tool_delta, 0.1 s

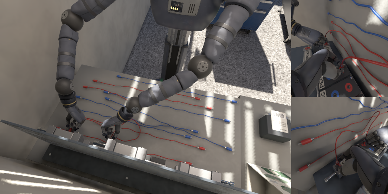R -375 769 247, -52 57 -64, 81 56 -16, 1, tips 15 36 124, 16 59 126, 7 45 63, -10 43 56, -22 42 51. L -179 780 199, -14 64 -76, 95 -13 -29, 1, tips 15 -36 124, 16 -59 125, 7 -45 63, -10 -43 56, -22 -42 51. Base. Camera 848, -1 88 48, 100 1 0

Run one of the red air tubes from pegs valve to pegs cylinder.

R501500497499501500499t501515495i502485495m500500500r500500500l500500500 L500502501508499492499t502488496i502512496m500500500r500500500l500500500 B500500500
